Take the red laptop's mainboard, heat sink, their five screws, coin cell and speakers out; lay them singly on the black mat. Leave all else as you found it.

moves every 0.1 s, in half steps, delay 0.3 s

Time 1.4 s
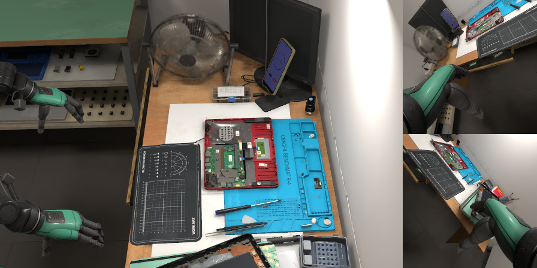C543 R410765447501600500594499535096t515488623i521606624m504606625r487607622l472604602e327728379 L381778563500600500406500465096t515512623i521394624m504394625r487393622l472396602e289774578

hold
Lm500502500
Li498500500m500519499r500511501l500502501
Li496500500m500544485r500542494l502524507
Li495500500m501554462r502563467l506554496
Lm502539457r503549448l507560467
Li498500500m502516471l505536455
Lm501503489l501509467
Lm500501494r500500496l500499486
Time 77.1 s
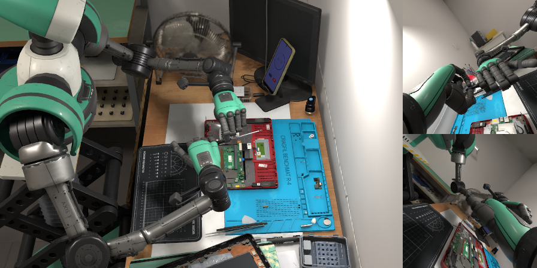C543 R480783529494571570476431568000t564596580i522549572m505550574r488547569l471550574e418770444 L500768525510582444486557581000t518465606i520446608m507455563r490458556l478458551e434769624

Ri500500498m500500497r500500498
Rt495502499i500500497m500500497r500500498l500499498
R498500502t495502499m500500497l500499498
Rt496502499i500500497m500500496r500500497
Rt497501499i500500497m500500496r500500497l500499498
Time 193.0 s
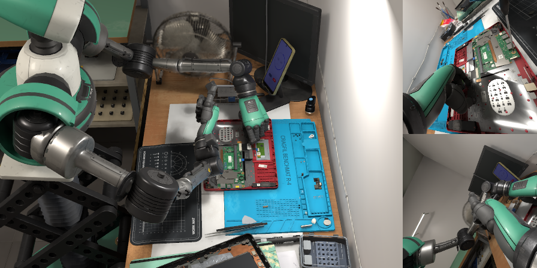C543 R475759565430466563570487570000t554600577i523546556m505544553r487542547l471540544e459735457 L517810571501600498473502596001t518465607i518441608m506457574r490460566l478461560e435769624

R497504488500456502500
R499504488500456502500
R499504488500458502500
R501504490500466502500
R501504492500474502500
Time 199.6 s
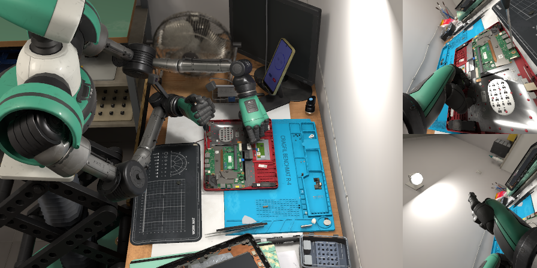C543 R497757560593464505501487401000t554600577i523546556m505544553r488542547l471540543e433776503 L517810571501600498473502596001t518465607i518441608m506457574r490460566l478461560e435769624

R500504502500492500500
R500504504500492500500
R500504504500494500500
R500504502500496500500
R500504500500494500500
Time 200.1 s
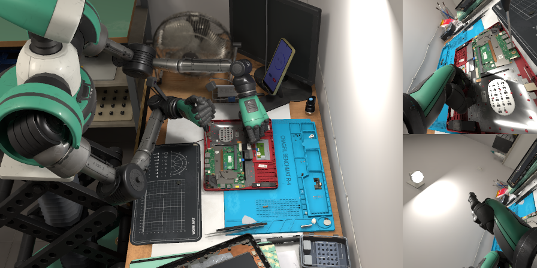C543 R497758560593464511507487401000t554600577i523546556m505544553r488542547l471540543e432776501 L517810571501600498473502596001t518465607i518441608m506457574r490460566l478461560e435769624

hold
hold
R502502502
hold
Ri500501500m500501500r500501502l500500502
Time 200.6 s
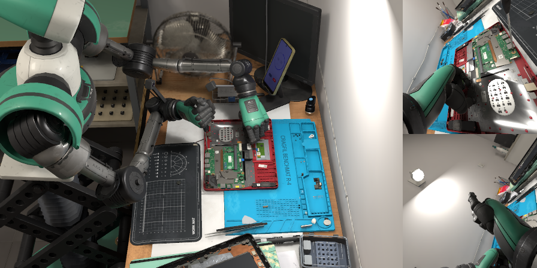C543 R497759561592464515511488401000t554600577i523546556m506544553r488542547l471540543e432777499 L517810571501600498473502596001t518465607i518441608m506457574r490460566l478461560e435769624

R502502500500498500500i500501499r500501501
Li500499500
R502502502i500501499r500501500l500501501
R502502504500492500500i500502499m500503499r500502498l499502497
R500504504500484500500
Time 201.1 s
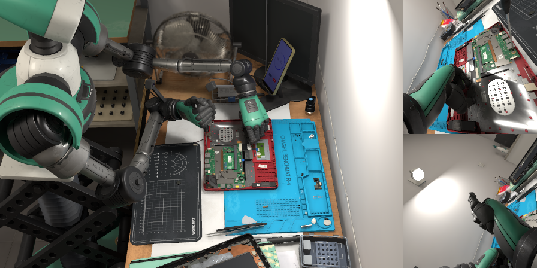C543 R497759561592465516512487402000t554600577i523546556m506544553r488542548l471540545e432777499 L517810571501600498473502596001t518465607i518441608m506457574r490460566l478461560e435769624

R497504506500472498500
R495504509500464498500 Li499500501
R493504509500458498500
R493504509502458500500
R493504509500458500500
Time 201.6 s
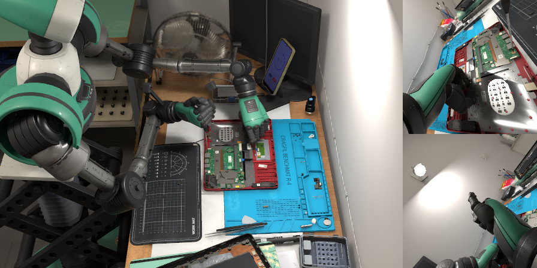C543 R496759563588465532529487405000t554600577i523546556m506544553r488542546l471540544e432778492 L517810571501600498473502596001t518465607i518441607m506457574r490460566l478461560e435769624

R491504509500456498500
R489504509500456498500 Li499499502
R491502507502458500500
R488504505502458500500
R488504505500456500500
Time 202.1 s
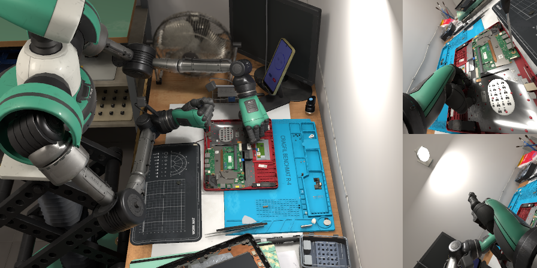C543 R493759567571465561561487422000t554600577i523546556m506544553r488542546l471540544e434776477 L517810571501600498473502596001t518465607i518441608m506457574r490460566l478461560e435769624

R488504505500456500500
R488504503500456500500
R488504501502458500500
R488504501502458500500
R488504501500456500500
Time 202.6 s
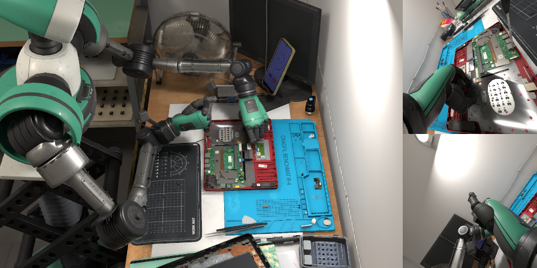C543 R490759569547465581583487446000t554600577i523546556m506544553r488542546l471540544e436772465 L517810571501600498473502596001t518465607i518441608m506457574r490460566l478461560e435769624

R488504501500456500500 Li500500501
R488504499500456502500
R488504497500458502500
R488504497500458502500
R489504495500458500500
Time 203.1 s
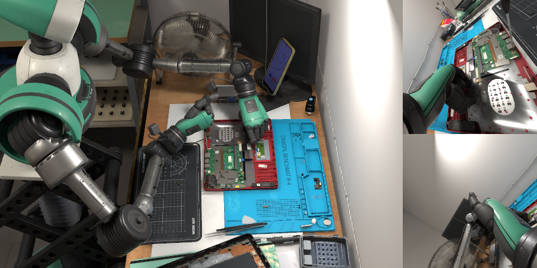C543 R485759570511465593598487483000t554600577i523546556m506544553r488542546l471540544e440762452 L517810571501600498473502596001t518465607i518441608m506457574r490460566l478461560e435769624

R491504495500456502500 L498514502
R491504495500456502500
R491506493500458502500 L498512502
R491506493500458500500
R491500493500458500500
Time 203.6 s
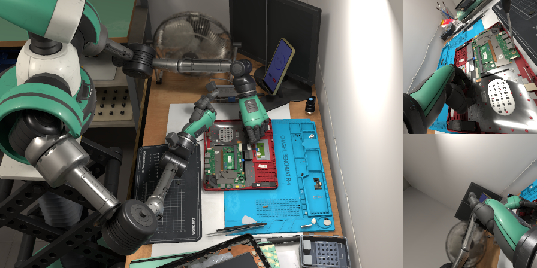C543 R480759568477465591597487519000t554600577i523546556m506544553r488542546l471541543e446751448 L517810571501600498473502596001t518465607i518442608m506457574r490460566l478461560e435769624

R493502493500456500500 Li500499500
R493502491500456500500 Li499499500
R495504490500458500500
R495504490500458500500
R495502490500458500500
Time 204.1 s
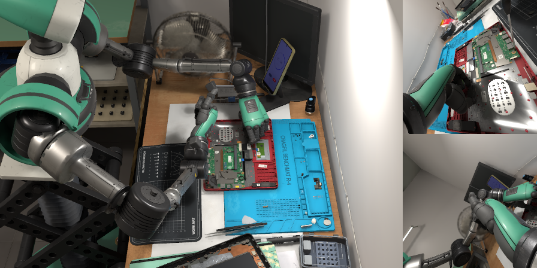C543 R477759566449465578585487550000t554600577i523546556m506544553r488542546l471540544e453742450 L517810571501600498473502596001t518465607i518441608m506457574r490460566l478461560e435769624

R497502488500458502500
R497502488500458502500 Li499500501
R499502488500458500500
R499502490500458500500
R499502488500458502500 Li499500502
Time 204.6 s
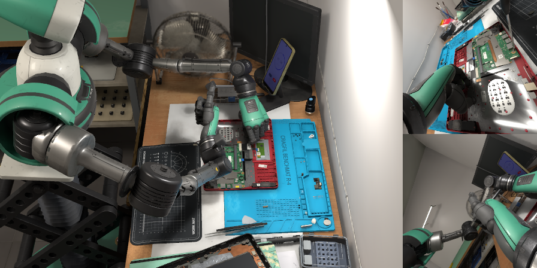C543 R474759562422465552559487580000t554600577i523546556m506544553r488542546l471541544e461734461 L517810571501600498473502596001t518465607i518441607m506457574r490460566l478461560e435769624

R501502488500460502500
R501504490500466502500
R501504494500474502500
R502502498500486502500
hold
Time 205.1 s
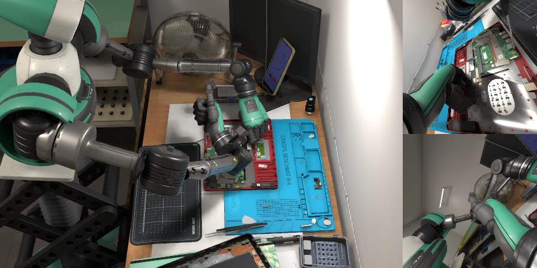C543 R473759558409466525531488594000t554600577i523546556m506544553r488542546l471541544e464734471 L517810571501600498473502596001t518465607i518441608m506457574r490460566l478461560e435769624

hold
R502494500500500500500 Li500499500
R502490500500502500500
R502490504500510502500
R501494508500520502500
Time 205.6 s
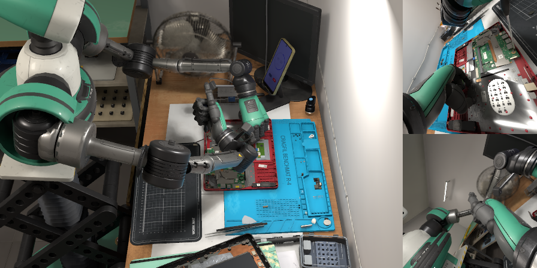C543 R473759557407466516521488597000t554600577i523546556m506544553r488542546l471541543e465734476 L517810571501600498473502596001t518465607i518441608m506457574r490460566l478461560e435769624

R501498512500536500500
R504498516500552500500 Li499500501
R506500520500568500500
R510498523500580500500e459522412
R515498525500586500500e448540419
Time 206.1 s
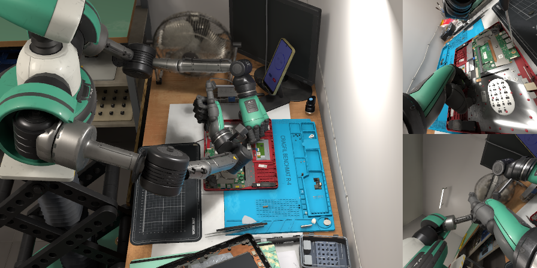C543 R474757560414465537543488589000t554600577i523546556m506544553r488542546l471541543e463733466 L517810571501600498473502596001t518465607i518441607m506457574r490460566l478461560e435769624

R516498522500588502500e435566432 Li499499502
R520498518500586502500e423588451
R521498514498586502500e417604474
R523498512498586502500e416610502
R525500508500588502500e423610530
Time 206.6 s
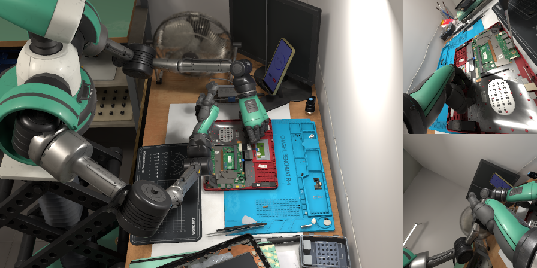C543 R479757568459464584591487539000t554600577i523546556m506544553r488542546l471541543e450746449 L517810571501600498473502596001t518465607i518441608m506457574r490460566l478461560e435769624

R528498503500590502500e433600557
R530502499500590502500e446590580
R530502495500592502500e454580599
R529502491500592502500e459568617
R527502487500592504500e465554628
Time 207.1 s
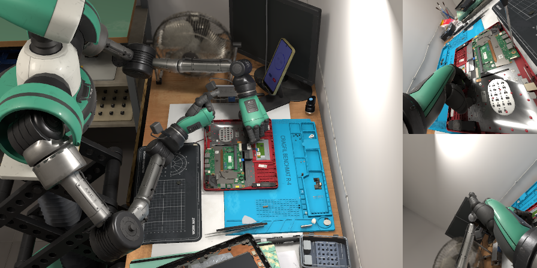C543 R487756569527465589593487466000t554600577i523546556m506544553r488542546l471541543e432770457 L517810571501600498473502596001t518465607i518441608m506457574r490460566l478461560e435769624

R524502483502592502500e469538636 Li500499501
R520502482502590502500e478520639
R518502480502588502500e497498631 Li500499500
R512502481500580504500e521478610
R508500483500568502500e537466587
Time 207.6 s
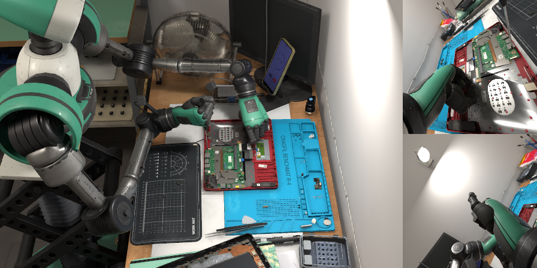C543 R495756565578464551550488414000t554600577i523546556m506544553r488542546l471541543e425781480 L517810571501600498473502596001t518465607i518441608m506457574r490460566l478461560e435769624

R505500485500550502500e536468561 Li499500501
R503500490500532502500e526476540 L498512500
R502502496502512502500e516488515
R500502502502496500500
R500504504500488500500e510500483
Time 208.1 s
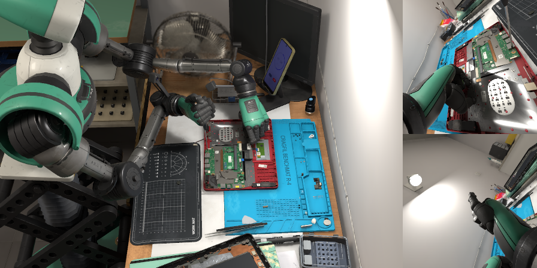C543 R497757558594465499494488401000t554600577i523546556m506544553r488542546l471541543e431776506 L517810571501600498473502596001t518465607i518441607m506457574r490460566l478461560e435769624

R501504506500486502500 Li499499502
R500504502500490500500e511498485
R500502502
R502500500
hold
